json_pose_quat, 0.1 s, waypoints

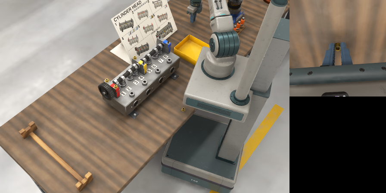R 310 -505 28, -1 1 -100, -28 -96 0, 12. Base. Camera 25 1101 1312, 22 -57 -80, -93 -36 0
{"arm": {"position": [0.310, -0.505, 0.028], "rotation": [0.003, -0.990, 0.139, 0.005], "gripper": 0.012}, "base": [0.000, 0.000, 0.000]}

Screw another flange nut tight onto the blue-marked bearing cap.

{"arm": {"position": [0.319, -0.463, 0.061], "rotation": [0.004, -0.997, -0.072, 0.002], "gripper": 0.007}}
